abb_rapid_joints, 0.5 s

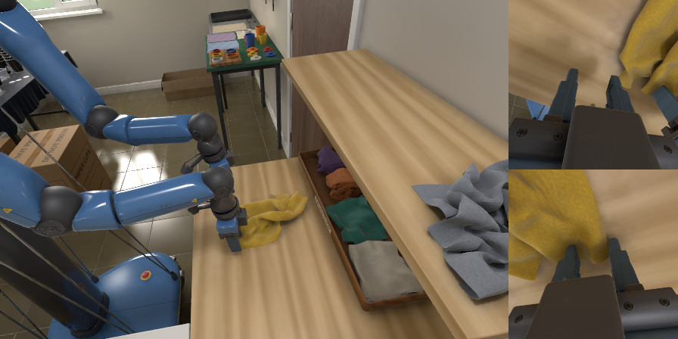R joints -12 18 70 -1 -85 19, 552 -124 20, 7 -1 -100, -13 -99 0, 39. L joints -24 19 80 -5 -93 39, 545 35 83, 13 4 -99, 27 -96 0, 38. Torso joints 737. Base. Camera 590 -596 668, 5 76 -65, 99 -13 -8
T_ROB_R: MoveAbsJ [-11.5,18.5,69.9,-1.2,-84.6,19.1], vmax, fine, tool0;
T_ROB_R: g_MoveTo 39.2;
T_ROB_L: MoveAbsJ [-23.5,19.3,79.7,-5.1,-92.8,38.6], vmax, fine, tool0;
T_ROB_L: g_MoveTo 38.3;
Set_torso [737.3];
Set_base [0.0,0.0,0.0];

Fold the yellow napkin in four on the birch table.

T_ROB_R: MoveAbsJ [-11.6,18.9,67.8,-1.2,-83.0,19.2], vmax, fine, tool0;
T_ROB_R: g_MoveTo 29.2;
T_ROB_L: MoveAbsJ [-23.5,19.4,79.5,-5.1,-92.7,38.5], vmax, fine, tool0;
Set_base [-0.1,0.0,0.0];
